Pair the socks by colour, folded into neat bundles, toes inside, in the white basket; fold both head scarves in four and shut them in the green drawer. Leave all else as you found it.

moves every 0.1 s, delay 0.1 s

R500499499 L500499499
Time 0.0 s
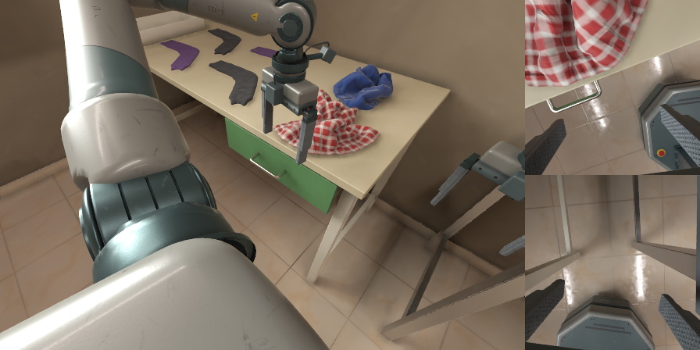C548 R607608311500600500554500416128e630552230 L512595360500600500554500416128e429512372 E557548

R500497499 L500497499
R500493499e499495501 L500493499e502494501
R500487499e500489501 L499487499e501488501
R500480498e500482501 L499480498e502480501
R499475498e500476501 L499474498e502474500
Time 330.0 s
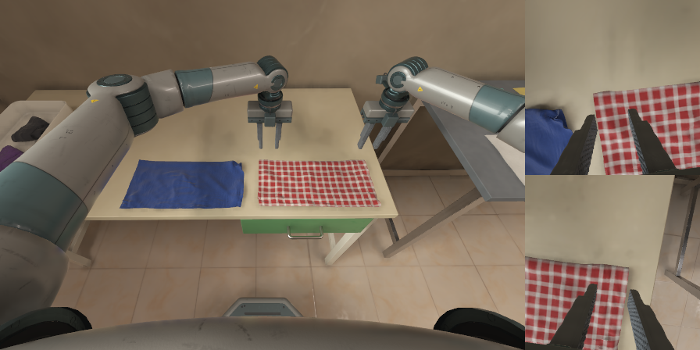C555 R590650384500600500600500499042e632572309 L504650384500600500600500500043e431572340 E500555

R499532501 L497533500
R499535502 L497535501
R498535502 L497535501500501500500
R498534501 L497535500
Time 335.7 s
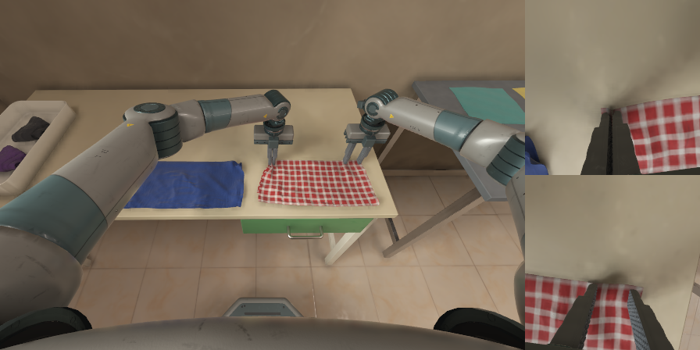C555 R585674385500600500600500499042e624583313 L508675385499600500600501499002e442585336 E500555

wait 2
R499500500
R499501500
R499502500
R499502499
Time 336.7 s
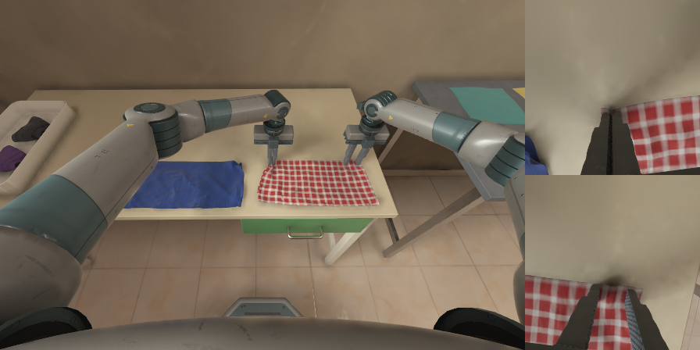C555 R585675385500600500600500499035e623584313 L508675385499600500600501499002e442585336 E500555

R500503499
R500503499500500500496
hold
R500502499500500500494
hold
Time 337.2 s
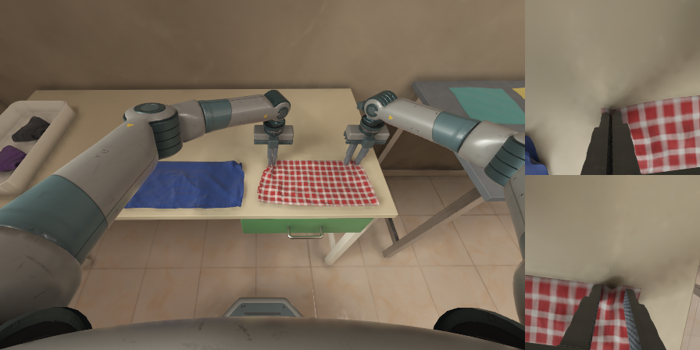C555 R585675386500600500600500499031e623584313 L508675385499600500600501499002e442585337 E500555

R500503499500500500494
R501503499
R501503499500500500495
R501502498
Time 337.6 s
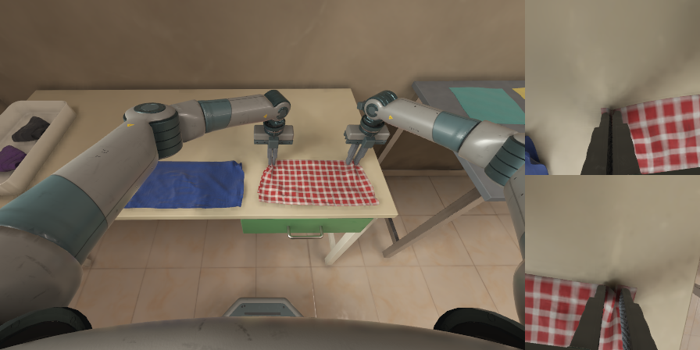C555 R585675386500600500600500499020e623584313 L508675385499600500600501499002e442585337 E500555

R501502498500500500495
hold
R501503499500500500497
hold
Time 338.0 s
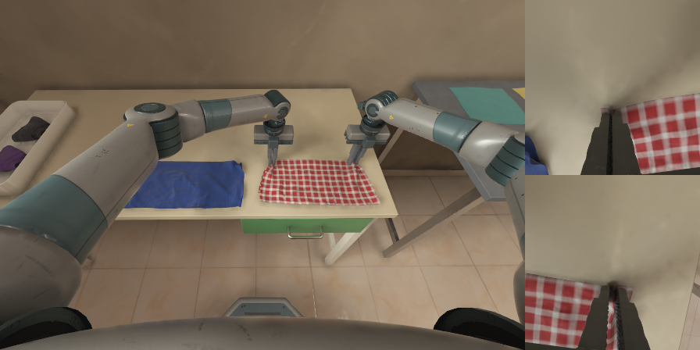C555 R585675386500600500600500499010e624584313 L508675385499600500600501499002e442585337 E500555

R502503499500500500495
hold
R502502498
R502503498
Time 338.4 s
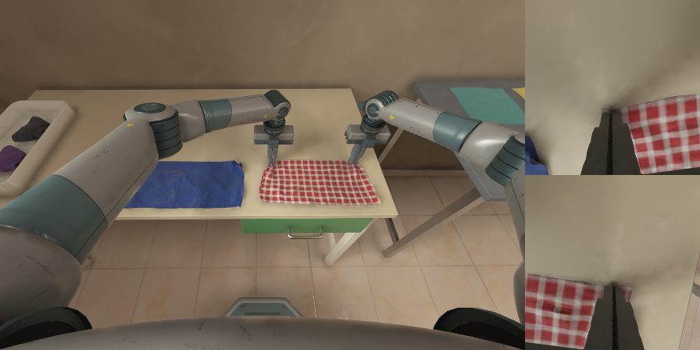C555 R586675386500600500600500499002e624584313 L508675385499600500600501499002e442585337 E500555

hold
hold
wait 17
R501493498 L499493498
R501484497 L499484498
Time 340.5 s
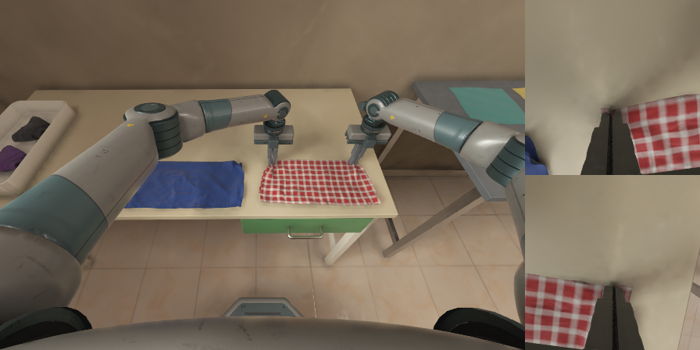C555 R586675386500600500600500499002e624584313 L508675385499600500600501499002e442585337 E500555

R500474497 L499475498501499499500
R499468496 L498469497
R498467496499499500500 L498468496
R498468495 L499468496
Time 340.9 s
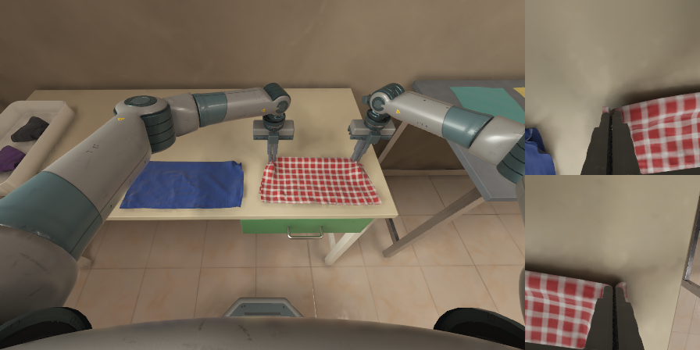C555 R586667384500600500600500499002e626581311 L507668384500600501600500500002e438582337 E500555

R499466492 L499466493
R499464487 L499464488
R499462484 L499462483
R499460482 L499461480
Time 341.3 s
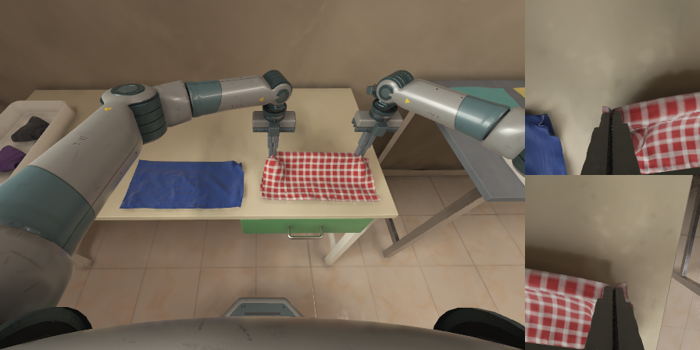C555 R586657382500600500600500500002e629576310 L507657382500600501600500500002e435576338 E500555

R499460480 L499461480
R499461481 L499461480
R499466479 L498466480
R499470478 L498470478
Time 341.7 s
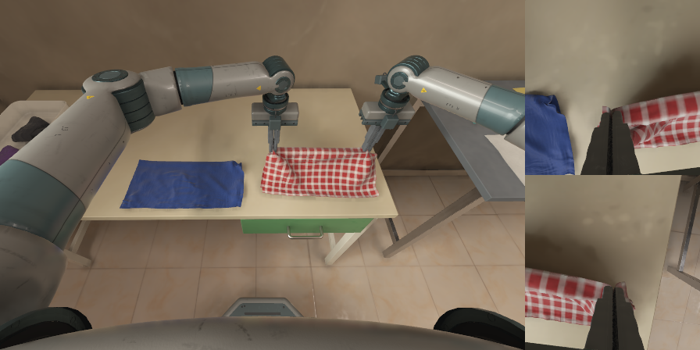C555 R586644376500600500600500500002e634570307 L507644376500600501600500500002e430570340 E500555

R498473476 L499474476
R499475476 L499475476
R499476476 L499476476
R499476476 L499477475
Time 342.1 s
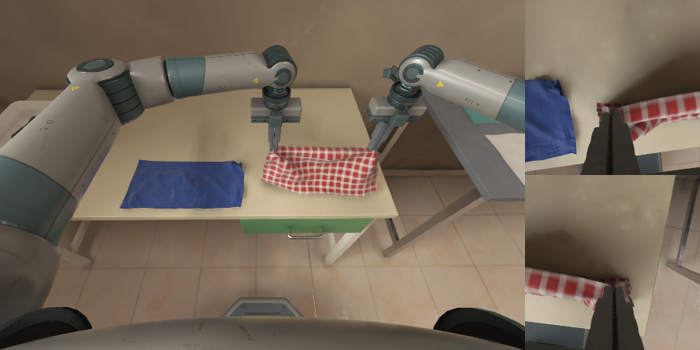C555 R586636369500600500600500499002e639567303 L507636369500600501600500500002e427565340 E500555

R498476476 L499476476
R498477475 L499477475
R499480471 L498481471
R499484467 L498486467
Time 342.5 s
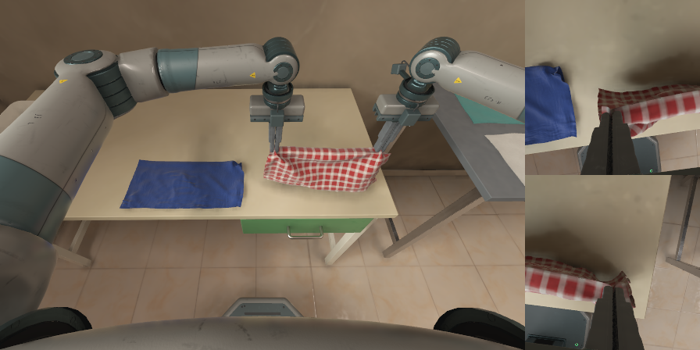C555 R586630363500600500600500499002e643563299 L507629363500600501600500500002e425561341 E500555

R499487464 L498489464
R499489462 L499490462
R499490462 L499490462
R498492462 L499491462
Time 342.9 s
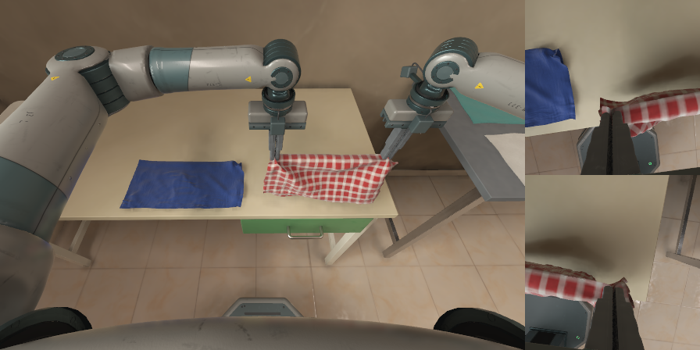C555 R586625351500600500600500500002e647561293 L507625350500600501600500500002e422560341 E500555

R498496463 L499496464
R499501465 L499501465
R499505466 L499506466
R499507467 L499508466
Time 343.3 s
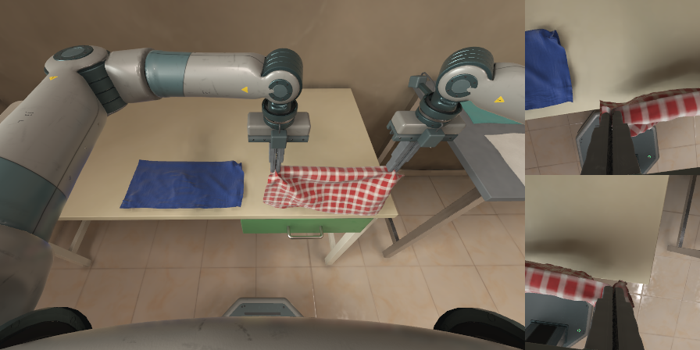C555 R585624339500600500600500499002e651561287 L507624339500600501600500500002e422559341 E500555

R498507467e508499484 L499508467
R499508468e507497485 L499509468
R499514472e505502487 L499515472
R499521477e505505488 L498522477
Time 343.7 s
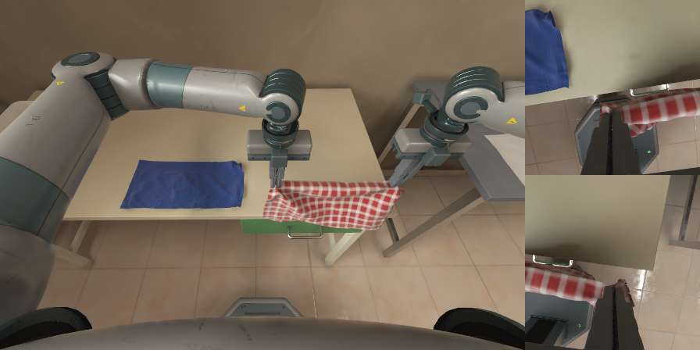C555 R585627329500600500600500499002e654561281 L507627329500600501600500500002e423562341 E500555

R499527481 L499527481
R499529483 L499529484
R499529488 L499529488
R499527493 L499527493
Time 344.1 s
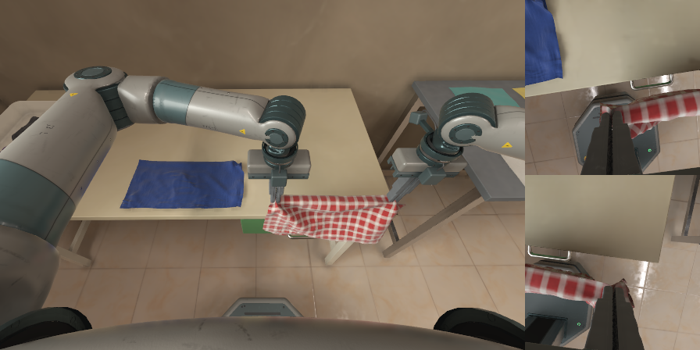C555 R585635323500600499600500499002e656562277 L507636323500600500600500500002e424568340 E500555

R499526496 L499527497
R499524499 L499525499
R499517499 L499518499
R499509499
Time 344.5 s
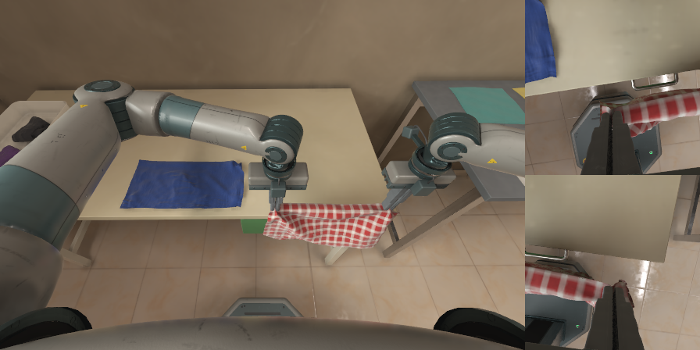C555 R585644322500600499600500499002e656566276 L507645322500600500600500500002e424574339 E500555

hold
hold
hold
hold
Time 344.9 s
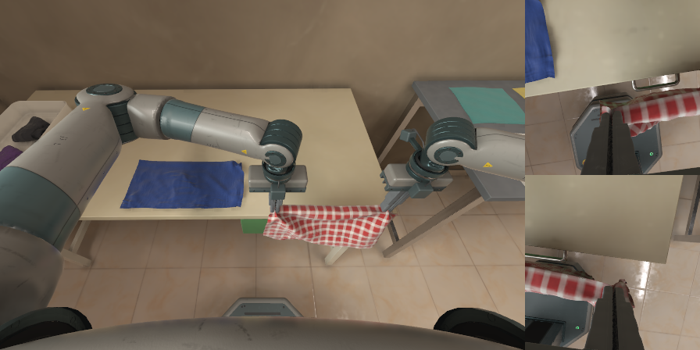C555 R585646322500600499600500499002e656567276 L507646322500600501600500500002e424576338 E500555

hold
hold
hold
hold
hold
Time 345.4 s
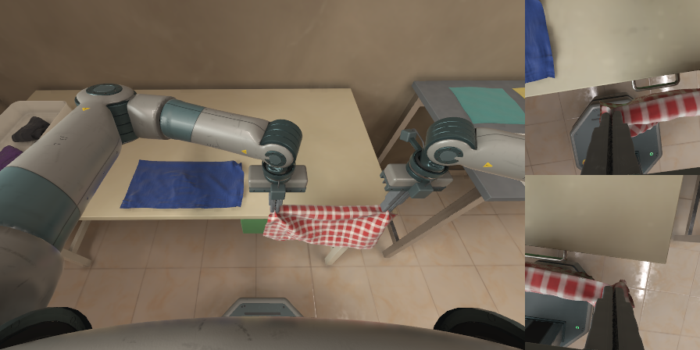C555 R585646322500600499600500499002e656567276 L507646322500600500600500500002e424576338 E500555

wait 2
R499507504 L498507504
R498515509501501499500 L498515509
R498522513 L498521514499501500500
R498523516 L498522515
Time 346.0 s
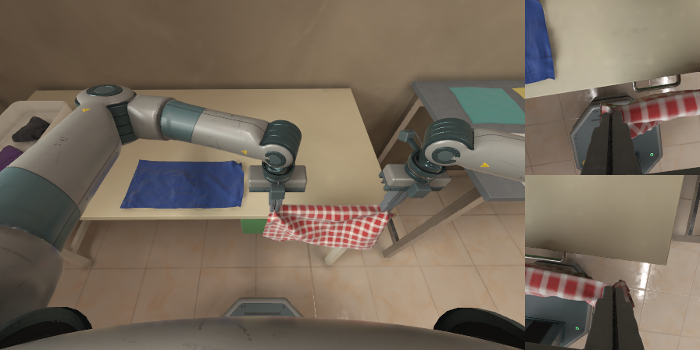C555 R585648323500600499600500499002e655568277 L507648324500600500600500500002e423576338 E500555

R498520516 L499520516
R499517516 L499517515
R499514515 L500514515
R499513515 L499513515
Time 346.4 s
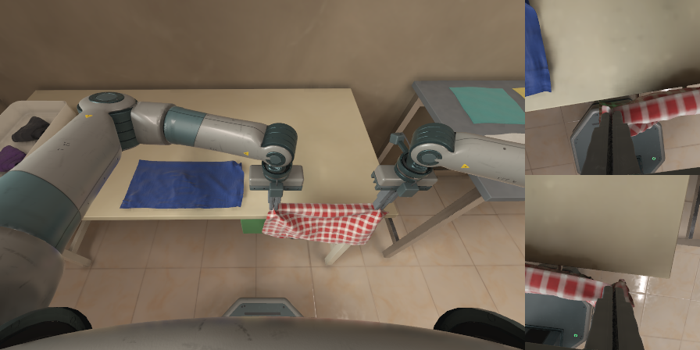C555 R585655329501600500600499499002e653572280 L507655329500600499600500499002e423580337 E500555

R500513515 L499513516
R500512516 L499513516
R499511518 L499512519
R499509522 L499510521
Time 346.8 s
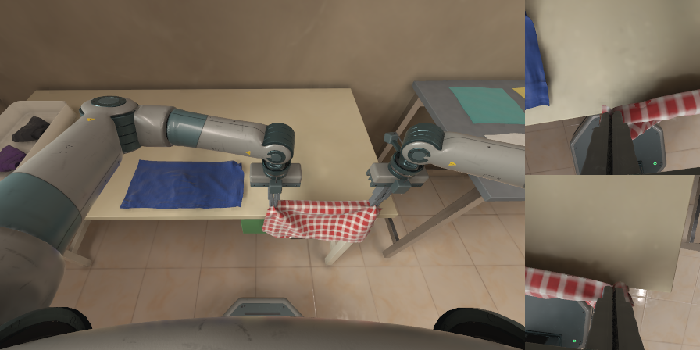C555 R585660334501600500600499499002e651574283 L507660334500600499600500499002e423581337 E500555

R499508524 L499509524
R499508525 L500508525
R500508525 L500508525
R499508525 L499508525
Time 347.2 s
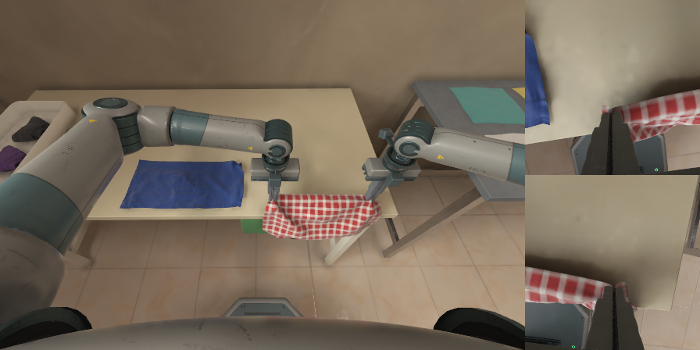C555 R585663340501600500600499499002e648576288 L507663340500600499600500499002e423582336 E500555

R500506525 L499507525
R499505525 L499506525
R500505526e488502517 L499505525
R499505526 L499505526
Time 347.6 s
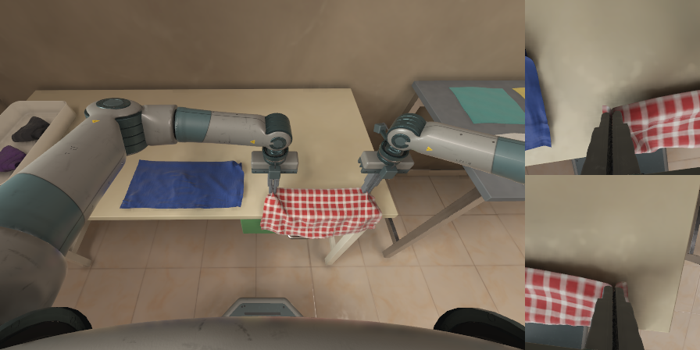C555 R585666350501600500600499499002e644578292 L507666350500600499600500499002e425582336 E500555

R500505526501500500500 L499505526
R500505526 L500505526501500500500
R500505526 L500505526
R500504526 L500505526
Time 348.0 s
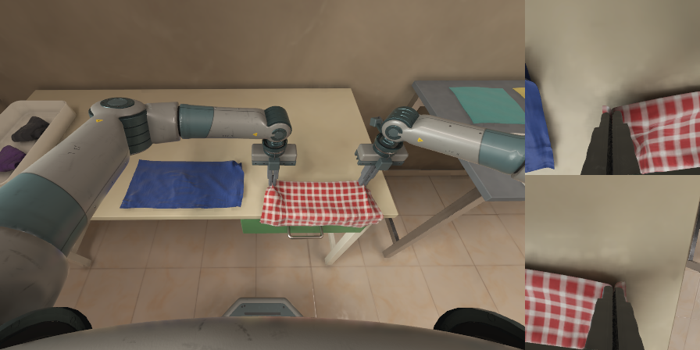C555 R586668358500600500600500499002e641579297 L507668358500600499600500499002e427582337 E500555

R499504525 L499505525
R499503524 L499504524
R499503523 L499504522
R500503522 L499503522
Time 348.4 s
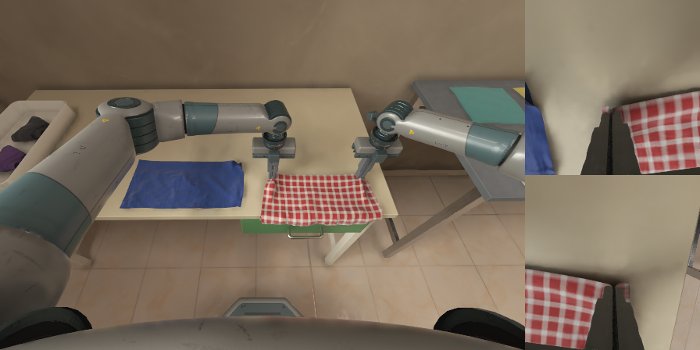C555 R586669366500600500600500499002e636580302 L507669366500600499600500499002e430582337 E500555

R500503522 L499503522
R500503522 L499503522
R499502522 L500503522
R499502522 L500503522
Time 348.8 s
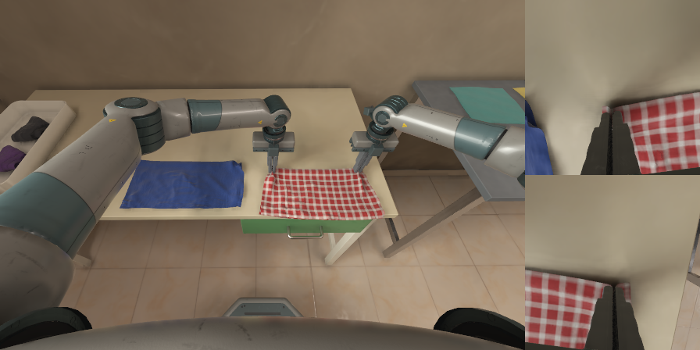C555 R586671373500600500600500499002e632581306 L507671373500600499600500499002e433582337 E500555

R499502521 L499503521
R499502521 L499503520
R500502520 L499503519
R499502518 L499503518
